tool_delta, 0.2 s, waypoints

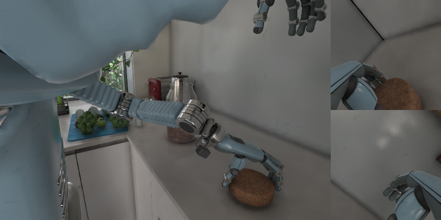R 245 -46 424, 0 100 0, 89 0 46, 108, tips 16 23 126, 25 155 127, 7 155 127, -11 156 122, -28 156 103. L 226 343 402, 0 100 0, -100 0 4, 108, tips 16 -23 126, 25 -155 127, 6 -155 127, -11 -156 122, -28 -156 103. Camera 380, 0 31 95, 100 1 0

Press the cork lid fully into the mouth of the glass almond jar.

R500500500 L500500500i500503500m500507501r500505501
